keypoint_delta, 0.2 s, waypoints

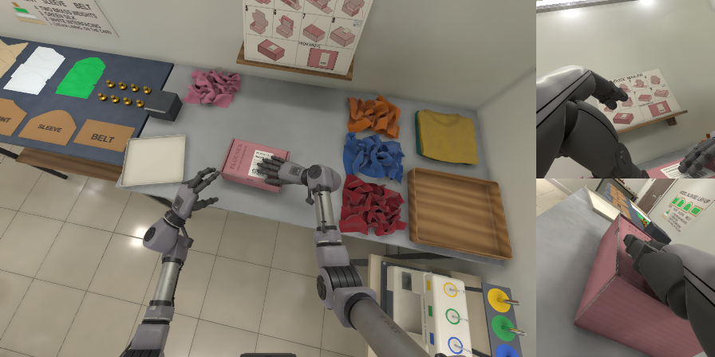R 48 819 308, -27 95 14, -87 -30 40, 31, tips 56 104 74, 30 144 97, 5 155 100, -20 145 97, -44 122 85. L -175 662 228, 66 45 60, -12 85 -51, 96, tips 15 12 123, 26 -106 124, 5 -106 125, -11 -40 66, -27 -38 60. Base. Head 0 69. Camera 1654, 0 93 36, 100 0 0

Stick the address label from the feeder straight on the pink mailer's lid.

R513487497499498499506502496i500499500m500498503r500499501l500499500 L500500500t500500500i501500500m500500500r500500500l500500500 B500500500 E499500
